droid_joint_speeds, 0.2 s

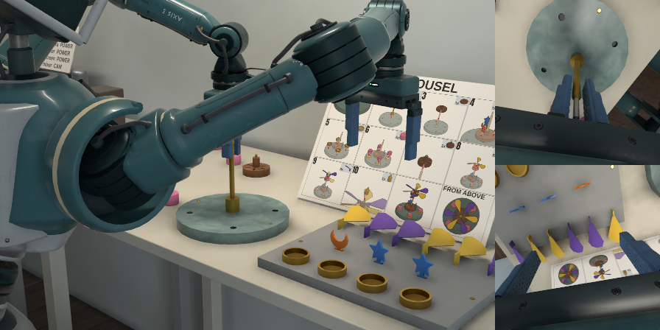R joints 130 45 -122 81 -63 93 -151, 505 -309 178, 0 0 -100, 0 100 0, 110. L joints 140 -2 -131 89 -31 65 163, 421 -22 130, 0 1 -100, -96 -27 0, 17. Torso joints 264. Base. Camera -432 -1010 496, 64 71 -29, 74 -67 -1

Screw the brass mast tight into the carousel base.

[0.00, 0.00, 0.00, 0.00, 0.00, 0.00, 0.00, 0.00, 0.00, 0.00, 0.00, 0.00, 0.00, 0.00, 0.02, 1.00, 0.000, 0.000, 0.000, 0.00]
